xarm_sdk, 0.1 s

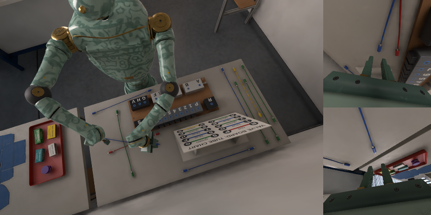R 496 -257 916, -19 -57 -80, 95 -30 -1, 24. L 586 134 886, 6 37 -93, -99 16 1, 24. Base. Camera 687 223 1801, -33 -3 -94, 10 99 -7
right.set_servo_cartesian([495.6, -256.7, 916.2, -179.2, 36.5, 73.0])
right.set_gripper_position(185)
left.set_servo_cartesian([586.4, 133.6, 886.0, 179.7, 22.2, -99.4])
left.set_gripper_position(182)
base.move(0.0, 0.0, 0.0)

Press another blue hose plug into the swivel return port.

right.set_servo_cartesian([494.1, -260.4, 895.4, -179.4, 36.4, 73.0])
left.set_servo_cartesian([585.3, 129.6, 885.9, 179.6, 22.2, -99.9])
base.move(0.2, -0.1, 0.0)
